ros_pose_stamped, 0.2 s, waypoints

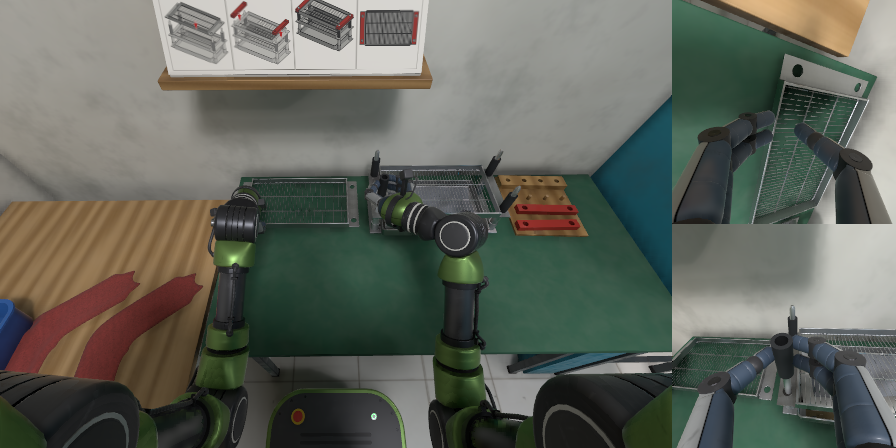R 580 -114 991, 91 15 -37, 17 -99 0, 16, tips 0 -18 145, 12 15 147, -12 16 146. L 585 213 853, 37 5 -93, 91 14 38, 22, tips 0 20 146, 12 -18 147, -12 -19 146. Base. Head 0 55. Camera 105 0 1509, 57 0 -82, 0 -100 0
right_pose: {position: {x: 0.5802, y: -0.1141, z: 0.9915}, orientation: {x: -0.826, y: -0.070, z: -0.557, w: 0.045}}
right_gripper: {position: 0.0160}
right_thumb: {thumb_x: 0.0000, thumb_y: -0.0175, thumb_z: 0.1452}
right_index: {index_x: 0.0115, index_y: 0.0154, index_z: 0.1466}
right_middle: {middle_x: -0.0115, middle_y: 0.0157, middle_z: 0.1459}
left_pose: {position: {x: 0.5853, y: 0.2134, z: 0.8528}, orientation: {x: 0.638, y: 0.746, z: 0.145, w: 0.128}}
left_gripper: {position: 0.0218}
left_thumb: {thumb_x: 0.0000, thumb_y: 0.0201, thumb_z: 0.1457}
left_index: {index_x: 0.0115, index_y: -0.0185, index_z: 0.1466}
left_middle: {middle_x: -0.0115, middle_y: -0.0190, middle_z: 0.1464}
base: {forward: 0.0000, left: 0.0000, turn_left: 0.000}
head: {pan: -0.001, tilt: 0.959}

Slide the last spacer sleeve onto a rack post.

right_pose: {position: {x: 0.5802, y: -0.1140, z: 0.9837}, orientation: {x: -0.831, y: -0.071, z: -0.551, w: 0.040}}
right_gripper: {position: 0.0009}
right_thumb: {thumb_x: 0.0000, thumb_y: -0.0095, thumb_z: 0.1425}
right_index: {index_x: 0.0115, index_y: 0.0089, index_z: 0.1445}
right_middle: {middle_x: -0.0115, middle_y: 0.0104, middle_z: 0.1439}
left_pose: {position: {x: 0.5853, y: 0.2132, z: 0.8529}, orientation: {x: 0.639, y: 0.745, z: 0.145, w: 0.129}}
left_gripper: {position: 0.0225}
left_thumb: {thumb_x: 0.0000, thumb_y: 0.0207, thumb_z: 0.1448}
left_index: {index_x: 0.0115, index_y: -0.0183, index_z: 0.1468}
left_middle: {middle_x: -0.0115, middle_y: -0.0189, middle_z: 0.1464}
base: {forward: 0.0000, left: 0.0005, turn_left: 0.000}
